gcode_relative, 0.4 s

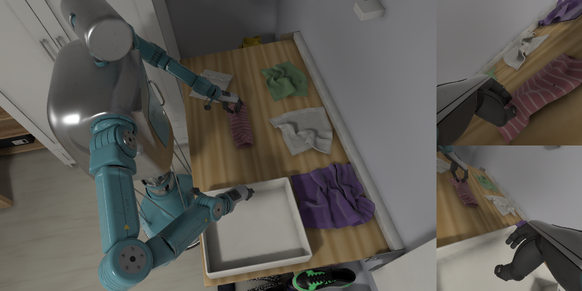R 340 -318 936, 1 10 -99, 91 42 5, 50, tips 15 14 124, 21 79 125, 4 80 125. L 423 175 816, 8 -5 -100, -100 -1 -8, 3, tips 17 -42 120, 20 -57 122, 4 -63 123. Base. Camera 305 -713 1915, 1 55 -84, 98 -18 -11

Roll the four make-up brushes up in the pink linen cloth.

T1 G91 G1 X0.0 Y0.0 Z0.0 A0.0 B0.0 C0.0 S50.7
T2 G91 G1 X4.4 Y-0.5 Z1.6 A0.1 B1.5 C-0.1 S0.0
T2 M100 (thumb) -0.1 -4.8 -0.2
T2 M100 (index) 0.2 5.1 -0.2
T2 M100 (middle) 0.0 3.5 -0.4
